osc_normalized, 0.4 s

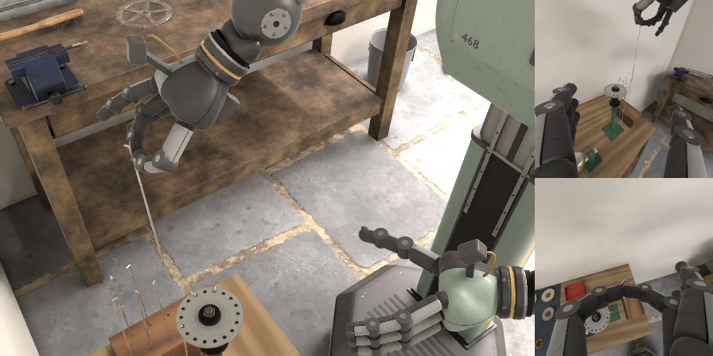R 731 -69 1307, 72 -15 -68, -22 -98 -1, 0, tips 0 -9 129, 23 79 145, 0 5 131, -23 79 144. L 554 175 1193, 68 -70 -20, -71 -70 3, 126, tips 0 76 145, 23 -74 147, 0 -74 147, -23 -74 147. Base. Camera 867 410 1761, -40 -57 -72, -83 56 1

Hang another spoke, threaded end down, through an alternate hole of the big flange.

[0.023, 0.419, 0.132, -0.017, -0.008, -0.157, 1.00, 0.000, 0.000, 0.000, 0.000, 0.000, 0.000, 0.000, 0.000, 0.000, 0.000, 0.000, 0.000, 0.000, 0.005, 0.000, 0.000, 0.000, 0.000, -1.00, 0.000, 0.000, 0.000, 0.000, 0.000, 0.000, 0.000, 0.000, 0.000, 0.000, 0.000, 0.000, 0.000, 0.000, 0.000]
